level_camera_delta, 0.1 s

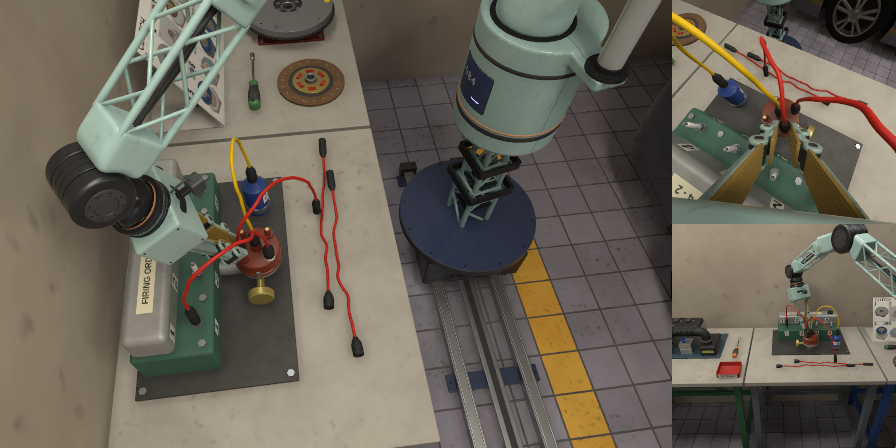R -195 825 485, 34 90 26, 48 7 -88, 21. Base. Camera 991, 0 84 54, 100 0 0

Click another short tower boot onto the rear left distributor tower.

R500507500499500498479 B500500500
